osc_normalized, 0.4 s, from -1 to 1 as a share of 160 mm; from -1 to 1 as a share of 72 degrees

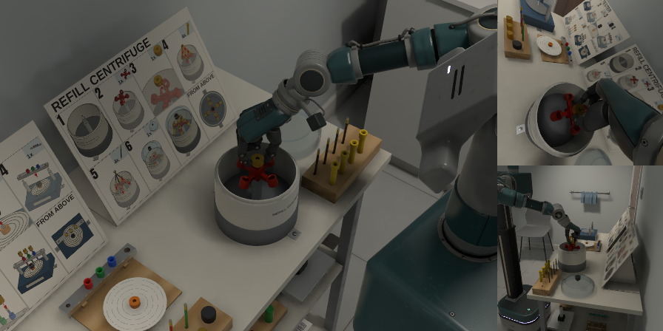R 551 -150 167, -1 0 -100, 53 85 -1, 10, tips 13 29 124, 15 64 125, 6 44 69, -9 40 61, -21 40 55. Base. Camera -114 509 1169, 49 -47 -74, -68 -73 1

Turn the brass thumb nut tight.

[-0.004, -0.002, -0.001, -0.002, 0.002, -0.325, 1.00, 0.000, 0.000, 0.000, 0.000, 0.000, 0.000, 0.001, 0.001, -0.020, 0.001, 0.006, -0.016, -0.004, 0.003, -0.013, 0.000, 0.000, 0.000]
